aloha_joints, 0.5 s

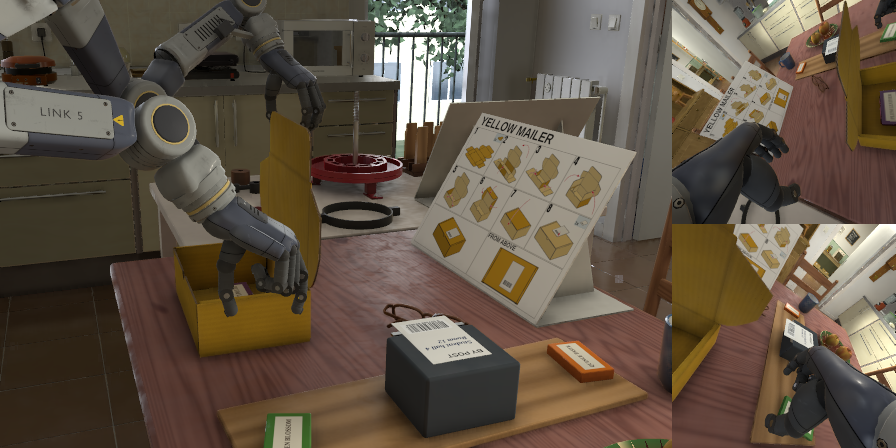R joints 1 -50 -13 128 -35 -50 46, 241 -198 880, 0 1 -100, 91 -42 -1, 42, tips 15 8 124, 15 86 125, 6 44 74, -10 40 66, -21 39 60. L joints 24 39 -5 80 39 -106 -64, 522 260 1005, -2 3 -100, -50 87 3, 47, tips 15 -16 124, 21 -78 125, 4 -78 125, -13 -78 122, -28 -80 110. Torso joints 682. Base. Camera -99 -899 1219, 51 81 -30, 85 -53 1
[0.412, 0.678, -0.086, 1.390, 0.686, -1.857, -1.117, 0.49, 0.015, -0.016, 0.124, 0.021, -0.078, 0.125, 0.004, -0.078, 0.125, -0.013, -0.078, 0.122, -0.028, -0.080, 0.110, 0.014, -0.879, -0.220, 2.239, -0.618, -0.869, 0.797, 0.43, 0.015, 0.008, 0.124, 0.015, 0.086, 0.125, 0.006, 0.044, 0.074, -0.010, 0.040, 0.066, -0.021, 0.039, 0.060, 0.682, 0.000, 0.000, 0.000]

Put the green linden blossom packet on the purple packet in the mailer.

[0.412, 0.679, -0.086, 1.389, 0.686, -1.857, -1.117, 0.49, 0.015, -0.016, 0.124, 0.021, -0.077, 0.126, 0.004, -0.078, 0.125, -0.013, -0.078, 0.122, -0.028, -0.080, 0.110, -0.136, -1.026, 0.230, 2.223, -0.232, -0.673, 0.729, 0.46, 0.015, 0.007, 0.124, 0.015, 0.087, 0.125, 0.006, 0.044, 0.074, -0.010, 0.040, 0.066, -0.021, 0.040, 0.059, 0.682, 0.000, 0.000, 0.000]
